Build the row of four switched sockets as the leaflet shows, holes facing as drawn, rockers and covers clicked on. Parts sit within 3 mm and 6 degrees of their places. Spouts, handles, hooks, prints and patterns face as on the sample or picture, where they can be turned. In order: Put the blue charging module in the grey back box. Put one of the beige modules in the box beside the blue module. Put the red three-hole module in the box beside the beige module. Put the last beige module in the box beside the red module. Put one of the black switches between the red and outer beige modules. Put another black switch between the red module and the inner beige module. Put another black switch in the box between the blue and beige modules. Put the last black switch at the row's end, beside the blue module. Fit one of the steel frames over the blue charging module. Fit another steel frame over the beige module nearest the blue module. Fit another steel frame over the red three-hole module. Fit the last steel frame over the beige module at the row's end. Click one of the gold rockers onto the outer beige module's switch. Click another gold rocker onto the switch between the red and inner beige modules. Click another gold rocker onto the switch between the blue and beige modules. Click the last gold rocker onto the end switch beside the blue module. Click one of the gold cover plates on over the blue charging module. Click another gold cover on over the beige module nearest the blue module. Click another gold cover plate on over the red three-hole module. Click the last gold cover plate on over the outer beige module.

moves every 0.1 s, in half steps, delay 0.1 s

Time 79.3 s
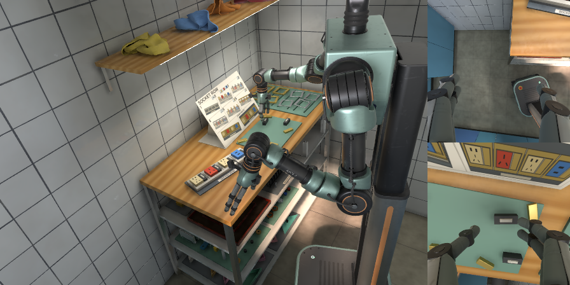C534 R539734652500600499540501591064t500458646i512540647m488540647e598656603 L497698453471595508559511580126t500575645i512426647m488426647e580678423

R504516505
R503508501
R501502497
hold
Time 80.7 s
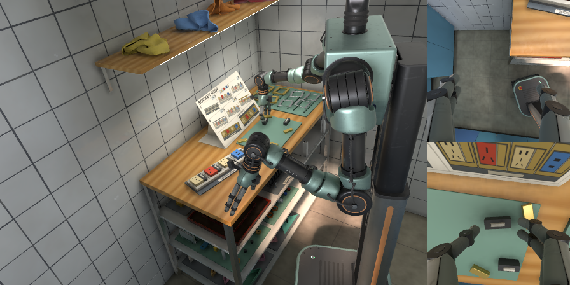C534 R540739655500600500543500590064t500458646i512540647m488540647e595656603 L497698453472596508559511580126t500575645i512426647m488426647e580678424

R501520497
R501526497
R501522497
R501512497
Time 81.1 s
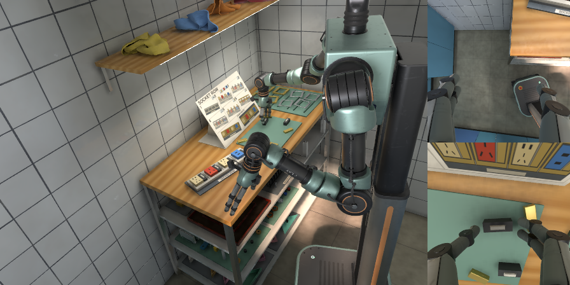C534 R540743655500600500543500590064t500458646i512540647m488540647e593656602 L497698453472596508559511580126t500575645i512426647m488426647e580678424

hold
hold
hold
Rt500505500i500495500m500495500
hold
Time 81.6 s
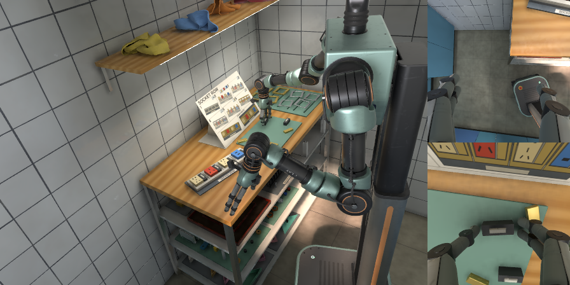C534 R540744655500600500543500590064t500458646i512540647m488540647e592657601 L497698453471595508559511580126t500575645i512426647m488426647e580678424

Rt500505500i500495500m500495500
Rt500505500i500495500m500495500
Rt500512498i500491499m500491499
Rt500503500i500497500m500497500
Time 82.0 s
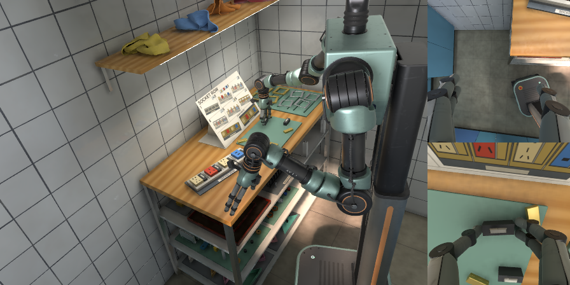C534 R540745655500600500543500590054t500464646i512535647m488535647e592657601 L497698453472596508559511580126t500575645i512426647m488426647e580678424

Rt500510498i500493499m500493499
Rt500519495i500485497m500485497
Rt500521494i500484496m500484496
Rt500518496i500485497m500485497
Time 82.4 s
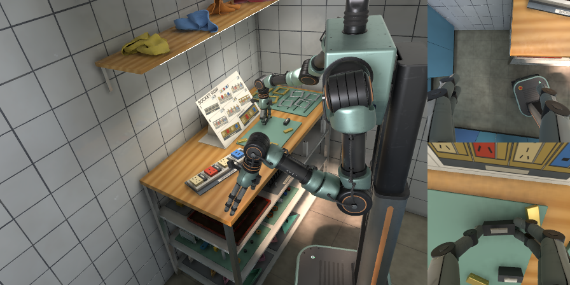C534 R540745655500600500543500590049t500467645i512533647m488533647e592657601 L497698453472596508559511580126t500575645i512426647m488426647e580678424

R501488497t500513497i500489498m500489498
R501474497t500509499i500492499m500492499
R495456487500498500500t500507499i500494499m500494499
R482438466501494502500t500506499i500495499m500495499
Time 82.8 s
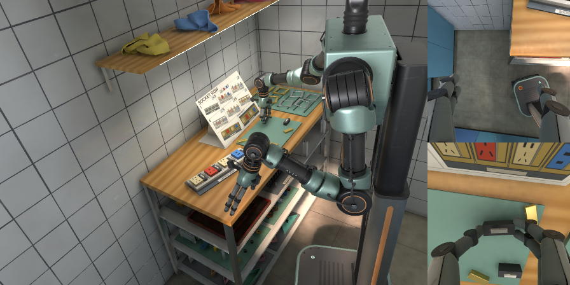C534 R540741655500600500543500590049t500466645i512533647m488533647e593657602 L497698453472596508559511580126t500575645i512426647m488426647e580678424

R466440442500484500500t500506499
R454456422500472500500
R443476406498464501500t500507499
R440490403500462500500i500494499m500494499
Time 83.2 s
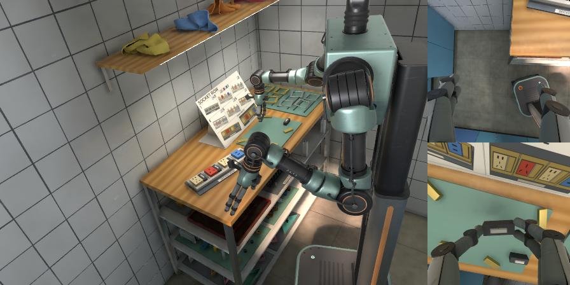C534 R532731642500600501529500596050t500466646i512533647m488533646e599659600 L497698453471596508559511580126t500575645i512426647m488426647e580678424

R440496403500460500500t500508498
R440496403500460500500
R442496405498460501500
R443498406498462501500
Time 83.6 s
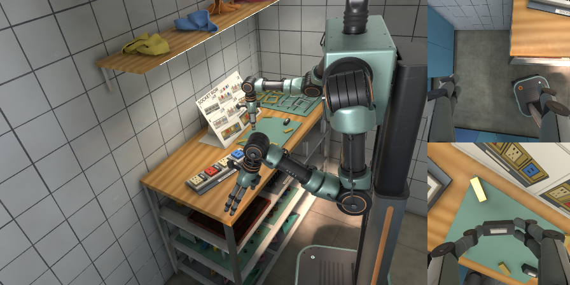C534 R519730622500600500500500600049t500466645i512533647m488533646e592666589 L497698453472596508559511580126t500575645i512426647m488426647e580678424

R442498403500460500500t500509499i500493499m500493499
R440496403500460500500i500492499m500492499
R442498405500462500500
R440498403500462500500t500509498i500493499
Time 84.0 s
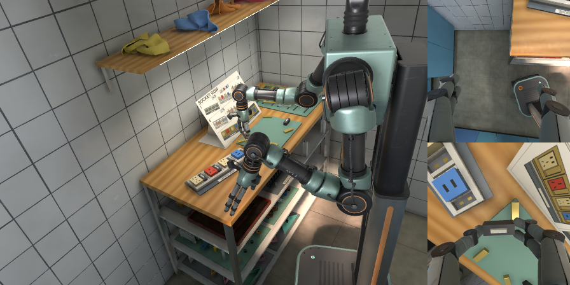C534 R506730602500600500471500596049t500466646i512533647m488533647e582670576 L497698453472596508559511580126t500575645i512426647m488426647e580678424

R442498405500460500500t500508498i500494499m500494499
R442498405500460500500t500507498i500495499m500495499
R445500410501466502500t500506499
R449504417501474502500t500507499
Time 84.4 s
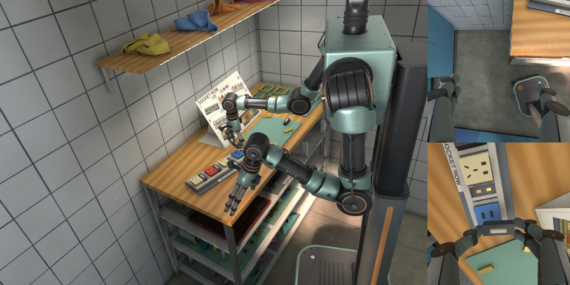C534 R494731582500600500445500584049t500466645i512533647m488533647e571670561 L497698453472596508559511580126t500575645i512426647m488426647e580678424

R461508434500484500500t500509499i500493499m500493499
R474510457t500511498
R487512477
R496510489t500509498
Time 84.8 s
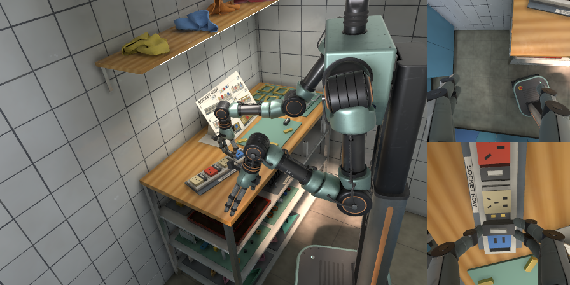C534 R486733569500600500437500578049t500466645i512533647m488533647e563667552 L497698452472596508559511580126t500575645i512426647m488426647e580678424

R501506497t500508499i500494499m500494499
hold
Rt500507499
R502498499i500495499m500495499
Rt500507499
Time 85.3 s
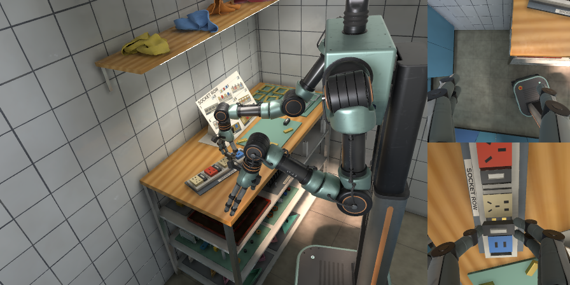C534 R485734569500600500437500578049t500466646i512533647m488533647e562666551 L497698453472596508559511580126t500575645i512426647m488426647e580678423

R502498499500498500500
R503500501
R503506501
R503512503
R503516501
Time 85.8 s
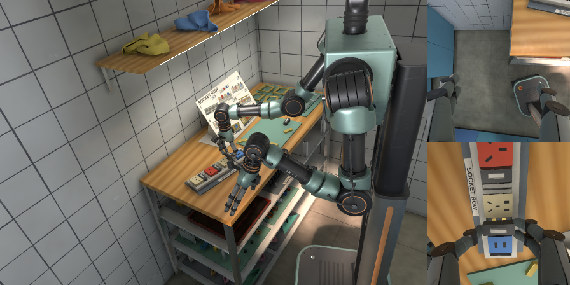C534 R485735569500600500437500577050t500466646i512533647m488533647e562666551 L497698453472596508559511580126t500575645i512426647m488426647e580678423

R503514501
R502514499
R502514499
R502512499
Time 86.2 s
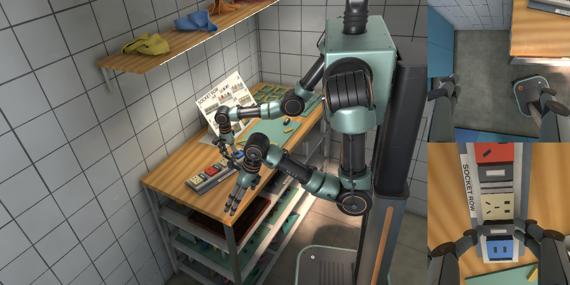C534 R485739569500600500437500577050t500466646i512533647m488533647e562666552 L497698453472596508559511580126t500575645i512426647m488426647e580678423

R502510499
R502506499m500494499
hold
Ri500494499
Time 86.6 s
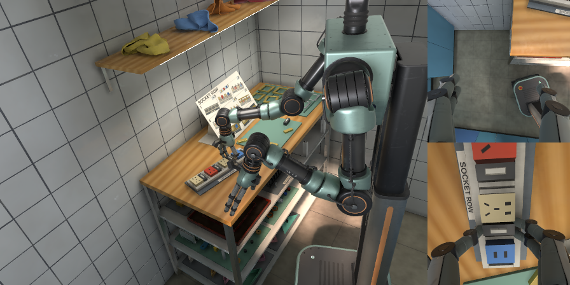C534 R485741569500600500437500577050t500466646i512533647m488533647e561665552 L497698453472596508559511580126t500575645i512426647m488426647e580678423

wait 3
R503498501
R503500503
hold
hold
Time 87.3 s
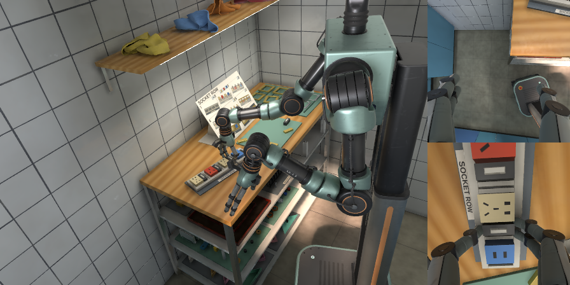C534 R485741569500600500437500577049t500466646i512533646m488533646e561665552 L497698453472596508559511580126t500575645i512426647m488426647e580678423

Rt500506499i500496500m500496500
Rt500502500i500499500m500499500
Rt500499500i500501500m500501500
Rt500498500i500502500m500502500
Rt500497500i500504500m500504500
R502498499t500496500i500505500m500505500
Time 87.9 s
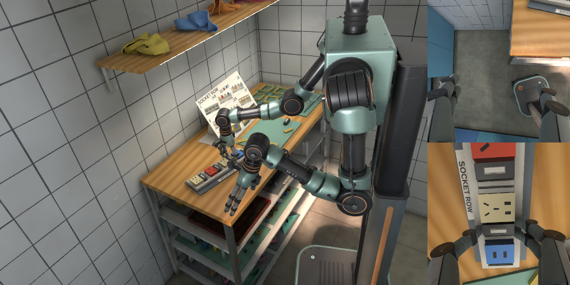C534 R485741569500600500437500577053t500464646i512534647m488534647e561665552 L497698452472596508559511580126t500575645i512426647m488426647e580678423

Rt500494500i500507500m500507500
Rt500496500i500506500m500506500
hold
Rm500502500
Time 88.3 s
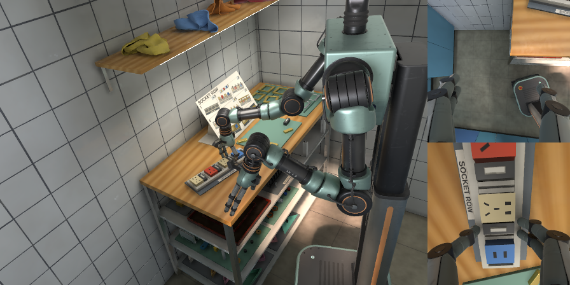C534 R485741569500600500437500577064t500459646i512540646m488540646e561665552 L497698453472596508559511580126t500575645i512426647m488426647e580678424

R502496499i500501500
R503482501i500499500m500499500
R509468505
R529456523500504500500
R550452545500510500500
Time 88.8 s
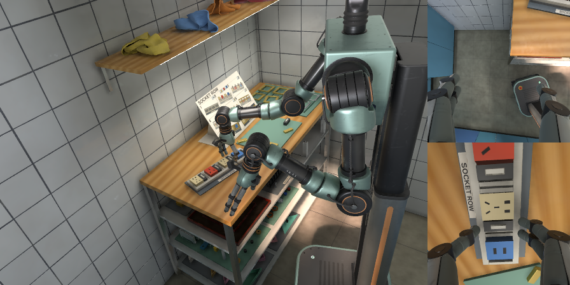C534 R486738569500600500437500577065t500459646i512541646m488541647e562666552 L497698453472596508559511580126t500575645i512426647m488426647e580678424

R570464562500520500500
R579480574500530500500
R585494578500538500500
R582498577500540500500
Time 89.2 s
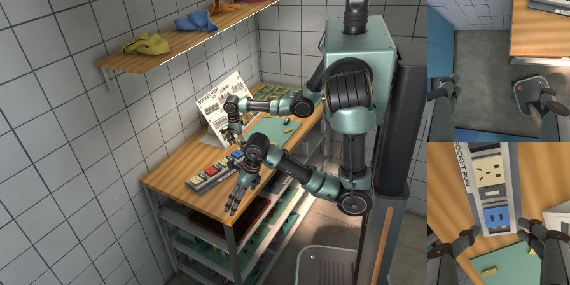C534 R499731581500600500448499585064t500459646i512541647m488540647e575672558 L497698452472596508559511580126t500575645i512426647m488426647e580678423

R582500577500538500500
R585498578500540500500
R584498576499540498500
R584498576499540498500
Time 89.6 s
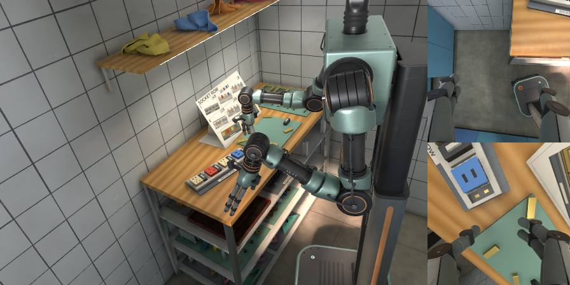C534 R516731598499600500475499597064t500459646i512540647m488540647e592674572 L497698453472596508559511580126t500575645i512426647m488426647e580678423

R582500575500538500500
R584500574500540500500
R582498575500540500500
R585498578500540500500
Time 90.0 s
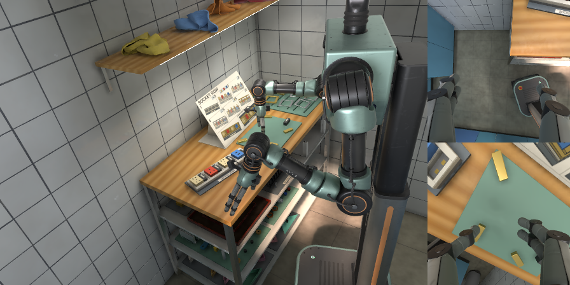C534 R533731614500600500504500600064t500459646i512540647m488540647e609668588 L497698453472596508559511580126t500575645i512426647m488426647e580678423

R582498575500538500500
R584500574500540500500
R584500574500540500500
R581504573500538500500
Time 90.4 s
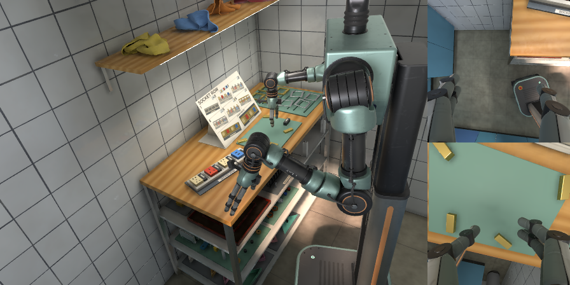C534 R551731631500600500533500594064t500459646i512540647m488540647e624655603 L497698453472596508559511580126t500575645i512426647m488426647e580678423

R575512569500530500500
R564522556501520502500
R543526537
R524526516500502500500
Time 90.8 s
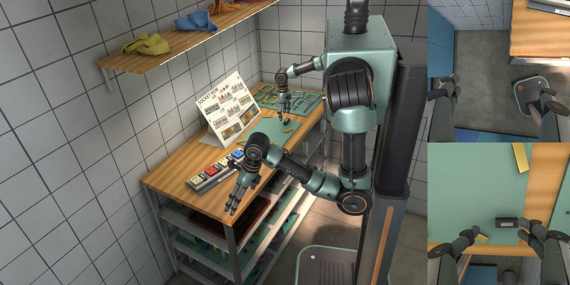C534 R567734645499600500553501585064t500459646i512540647m488540647e630643610 L497698453472596508559511580126t500575645i512426647m488426647e580678424

R510520504
R504512499
R501504497502500499500
hold
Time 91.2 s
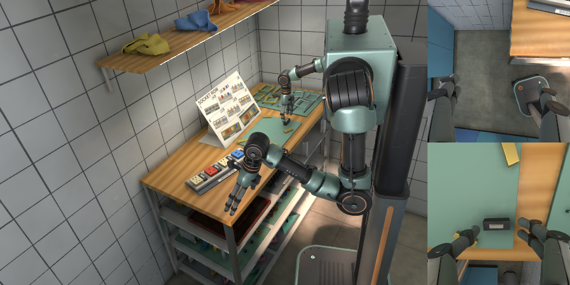C534 R570739648499600499554501584064t500459646i512540647m488540647e630646608 L497698453472596508559511580126t500575645i512426647m488426647e580678424

hold
hold
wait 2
R500496496
hold
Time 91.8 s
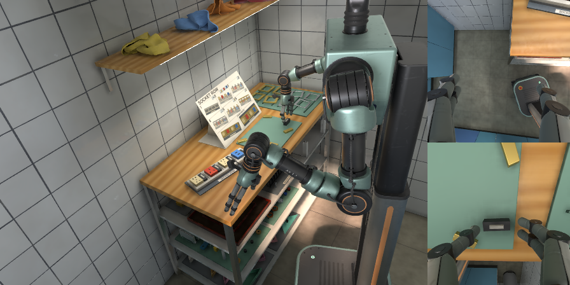C534 R570739648500600500554500584064t500459646i512540647m488540647e630646608 L497698453472596508559511580126t500575645i512426647m488426647e580678424

hold
hold
R505508496500502500500
R506520493
R504524494500502500500
